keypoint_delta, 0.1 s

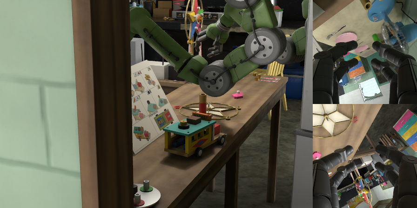R 203 370 2162, -41 71 58, -89 -45 -8, 38, tips 18 -28 147, 18 27 146, -18 27 146, -18 -27 146. L -225 354 1641, -65 71 28, -68 -38 -62, 25, tips 18 20 147, 18 -21 147, -18 -20 146, -18 20 147. Base. Camera 677, 0 27 96, 100 1 0

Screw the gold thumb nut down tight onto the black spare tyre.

R502502502504501500496497500t500500500i500501500m500500500r500500500 L500500500497498497503502502t500500500i500499500m500501500r500500500 B500500500
